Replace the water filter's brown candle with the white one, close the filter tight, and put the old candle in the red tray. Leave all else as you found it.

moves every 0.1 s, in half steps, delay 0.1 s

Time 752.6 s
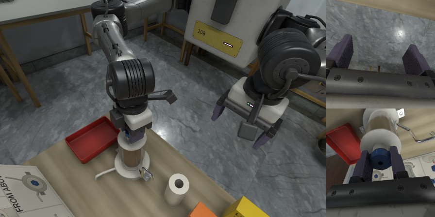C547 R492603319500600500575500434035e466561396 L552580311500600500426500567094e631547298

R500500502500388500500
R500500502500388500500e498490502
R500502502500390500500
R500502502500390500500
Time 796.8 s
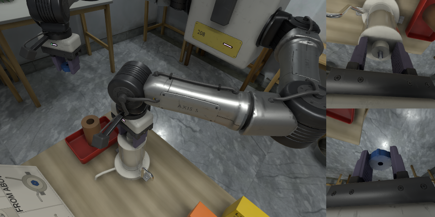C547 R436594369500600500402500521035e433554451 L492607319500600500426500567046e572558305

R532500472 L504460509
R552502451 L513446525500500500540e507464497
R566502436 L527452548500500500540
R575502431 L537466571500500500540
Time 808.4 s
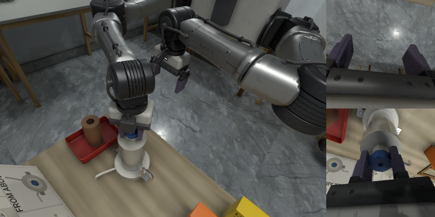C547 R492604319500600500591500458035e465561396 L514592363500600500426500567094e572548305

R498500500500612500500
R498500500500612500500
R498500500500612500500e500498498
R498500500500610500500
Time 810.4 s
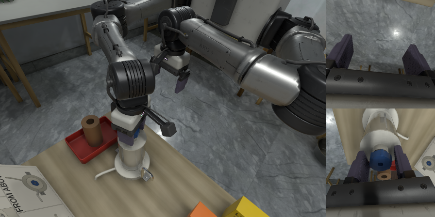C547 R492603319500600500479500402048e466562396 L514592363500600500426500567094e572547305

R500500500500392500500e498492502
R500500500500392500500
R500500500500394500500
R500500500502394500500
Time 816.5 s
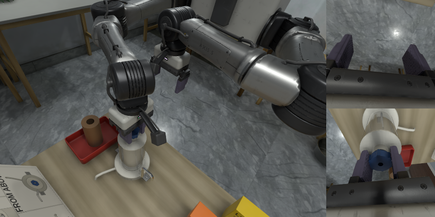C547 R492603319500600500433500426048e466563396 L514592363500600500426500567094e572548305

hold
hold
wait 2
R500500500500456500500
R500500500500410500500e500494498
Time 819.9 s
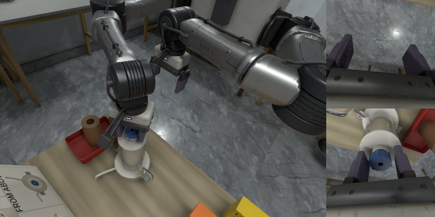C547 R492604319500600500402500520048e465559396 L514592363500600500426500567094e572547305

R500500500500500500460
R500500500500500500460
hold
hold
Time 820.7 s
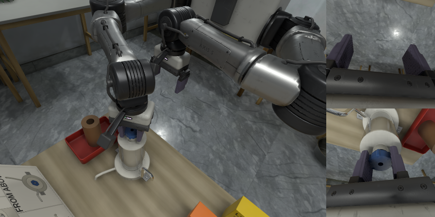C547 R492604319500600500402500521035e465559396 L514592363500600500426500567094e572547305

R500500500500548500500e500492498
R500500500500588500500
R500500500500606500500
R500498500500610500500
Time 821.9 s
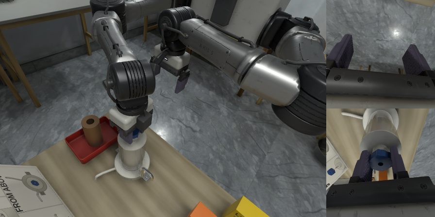C547 R492604319500600500575500566035e465560396 L514592363500600500426500567094e572548305

R500498500500610500500e500496500
R500498500500612500500
R500498500500612500500
R500498500500610500500
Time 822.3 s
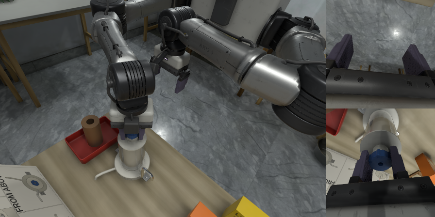C547 R492604319500600500598500478035e466560396 L514592363500600500426500567094e572548305

R500498500500610500500e500502500
R500498500500612500500
R500498500500612500500
R500498500500612500500e497498504
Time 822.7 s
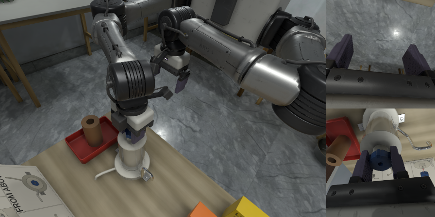C547 R492604319500600500558500418035e466562396 L514592363500600500426500567094e572547305

R500498500500612500500
R500498500500610500500
R500498500500610502500
R500498500500608502500
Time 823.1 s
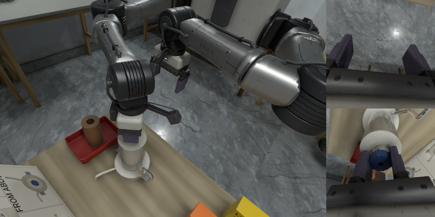C547 R492604319500600500479500402035e466562396 L514592363500600500426500567094e572548305

R500498500500590500500e500498500
R500498500500566500513
R500498500500536500500
hold
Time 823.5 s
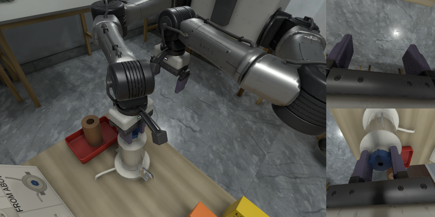C547 R492604319500600500434500425037e466562396 L514592363500600500426500567094e572548305

R500498500500502500500
hold
hold
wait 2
R500500500500454500500
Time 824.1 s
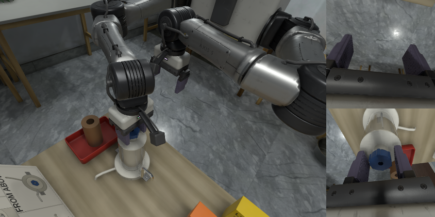C547 R492604319500600500433500426048e466562396 L514592363500600500426500567094e572548305

R500500500500410500500
R500500500500394500500
R500500500500394500500e500492498
R500500500500394500500
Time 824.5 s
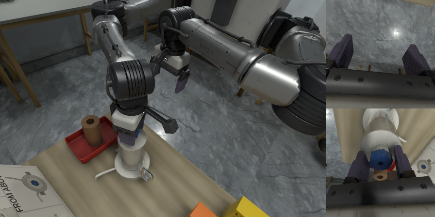C547 R492604319500600500500500400048e466562396 L514592363500600500426500567094e572548305

R498498500500392500500
R500500500500392500500e500492498
R500500500500392500500
R500500500500394500500
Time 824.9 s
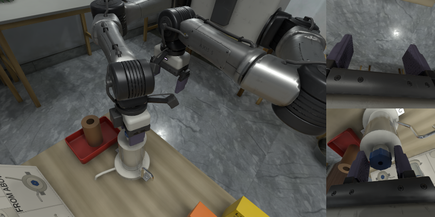C547 R492603319500600500565500424048e466560396 L514592363500600500426500567094e572547305

R500500500500394500500
R500500500500394500500e500492498
R500500500500392500500
R500500500500392500500
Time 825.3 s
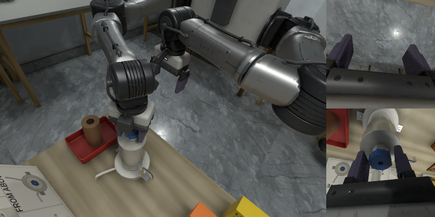C547 R492604319500600500600500494048e465560396 L514592363500600500426500567094e572548305

R500500500500394500500
R500500500500394500500
R500500500500394500500e500492498
R500500500500392500500
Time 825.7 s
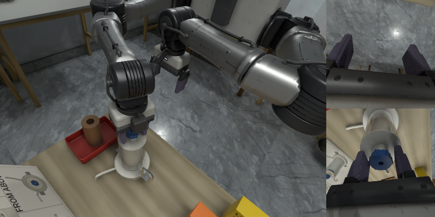C547 R492604319500600500567500575048e465560396 L514592363500600500426500567094e572548305

R500498500500392500500
R500500500500392500500
R500500500500394500500e500492498
R500500500500394500500
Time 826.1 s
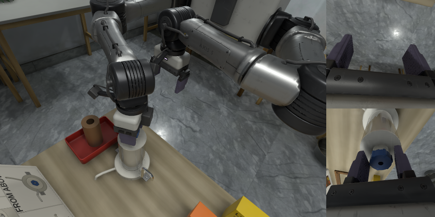C547 R492604319500600500502500600048e465559396 L514592363500600500426500567094e572548305

R500498500500392500500
R500500500500392500500
R500502500500394500500
R500500500500394500500e500494500
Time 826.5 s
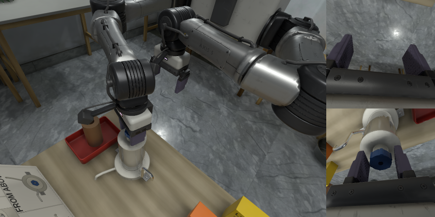C547 R492603319500600500429500571048e465559396 L514592363500600500426500567094e572548305

R500500500500400500500
R500500500500438500500
R500502500500478500500
hold
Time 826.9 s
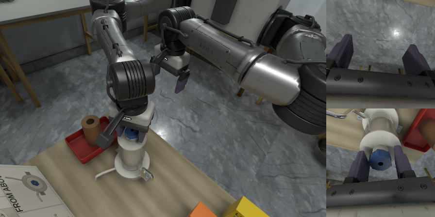C547 R492604319500600500402500520048e465558396 L514592363500600500426500567094e572547305

R498498500500500500460
R500500500500500500460
R500500500500500500460
hold
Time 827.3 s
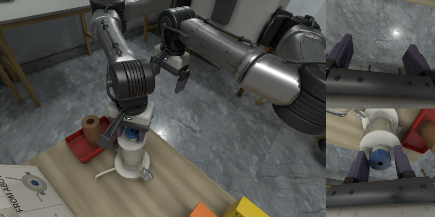C547 R492603319500600500402500520045e465558396 L514592363500600500426500567094e572547305

R500500500500500500460
R500500500500500500464
R500500500500508500500
R500500500500546500500
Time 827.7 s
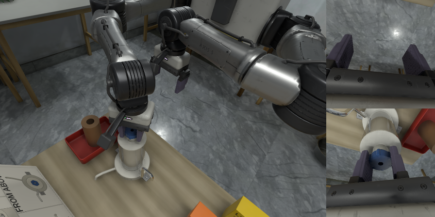C547 R492604319500600500402500522035e465558396 L514592363500600500426500567094e572547305

R500500500500586500500e498498502
R500500500500606500500
R500500500500610500500
R500500500500610500500
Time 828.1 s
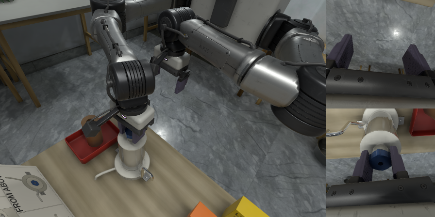C547 R492604319500600500442500581035e465559396 L514592363499600500426500567094e572548305

R500500500500610500500e500496500
R500500500500608500500
R500500500500608500500
R500500500500610500500
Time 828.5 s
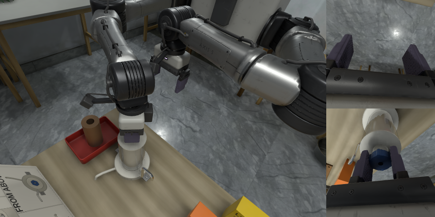C547 R492604319500600500509500600035e465559396 L514592363500600500426500567094e572548305

R500500500500610500500
R500498500500610500500e500496498
R500498500500610500500
R500498500500610500500
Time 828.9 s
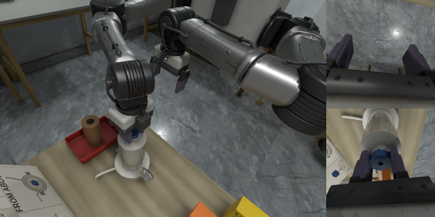C547 R492604319500600500579500561035e465559396 L514592363500600500426500567094e572548305

R500498500500608500500
R500498500500608500500e500496498
R500498500500610500500
R500498500500610500500
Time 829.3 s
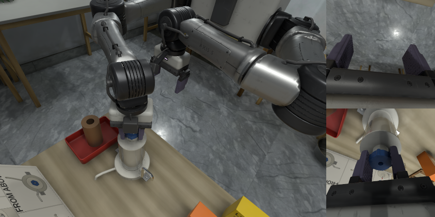C547 R492604319500600500596500473035e465560396 L514592363500600500426500567094e572547305

R498498500500610500500
R498498500500608500500
R498498500500608500500e500496498
R498498500500610500500
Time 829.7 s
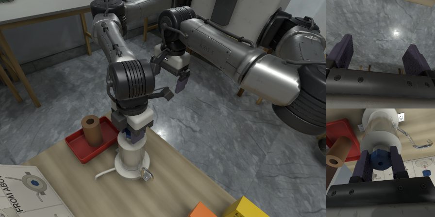C547 R492604319500600500555500417035e465561396 L514592363500600500426500567094e572548305

R498498500502610500500
R498498500500610500500
R498498500500608500500
R498498500500590500500e500498500
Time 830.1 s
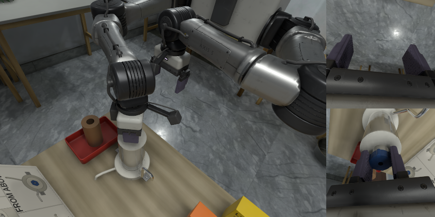C547 R492604319500600500478500402035e466563396 L514592363500600500426500567094e572548305

R498498500500568500500
R498498500500542500500
hold
hold
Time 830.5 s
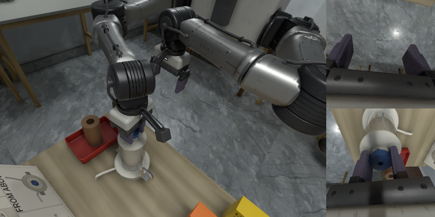C547 R492604319500600500443500418035e466562396 L514592363500600500426500567094e572548305

hold
hold
R500498500500508500513
hold
hold
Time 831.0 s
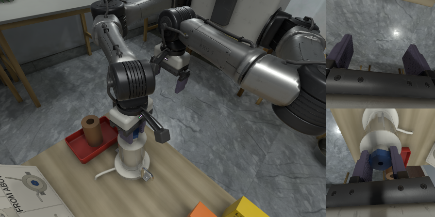C547 R492604319500600500442500418036e466562396 L514592363500600500426500567094e572548305

hold
R500500500
hold
R500496500500500500540
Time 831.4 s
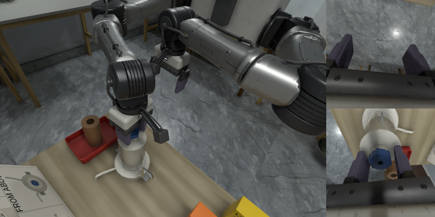C547 R492603319500600500440500420048e466562396 L514592363500600500426500567094e572548305

R500472500500500500540
R500442500500500500537
R500418500
R500406500
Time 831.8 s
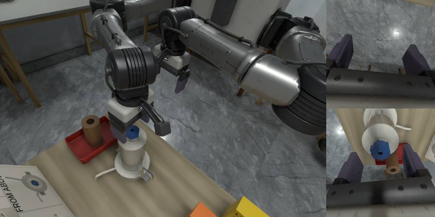C547 R492592319500600500440500420084e466556396 L514592363500600500426500567094e572548305

R500416500e507448495
R502438500
R500468500
hold
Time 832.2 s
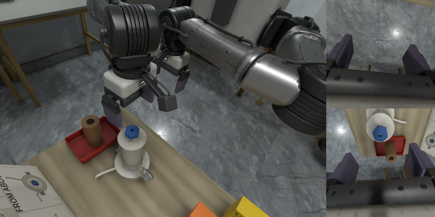C547 R491578319500600500440500420094e467548395 L514592363500600500426500567094e572547305

R502500500
hold
R500500500
hold
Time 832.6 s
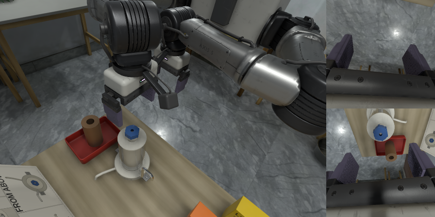C547 R492578319500600500440500420094e467548395 L514592363500600500426500567094e572547305

hold
hold
hold
hold
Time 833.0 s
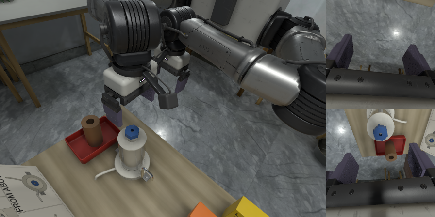C547 R492578319500600500440500420094e467548395 L514592363500600500426500567094e572547305

hold
hold
hold
hold
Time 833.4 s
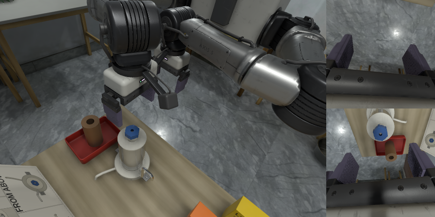C547 R492578319500600500440500420094e467548395 L514592363500600500426500567094e572547305

done
